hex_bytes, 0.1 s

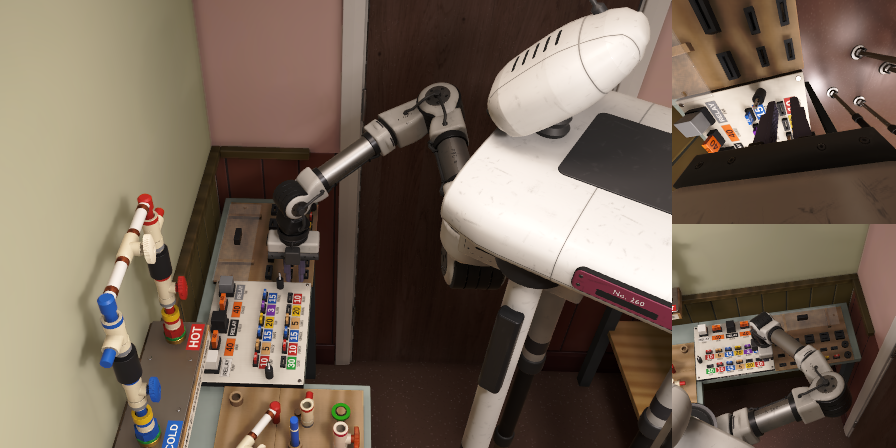R -79 1097 1066, 0 100 -1, 100 0 -3, 18. Base. Camera 1156, 1 66 75, 100 -1 0

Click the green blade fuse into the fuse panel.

91381D7FF800800800D5B800800800
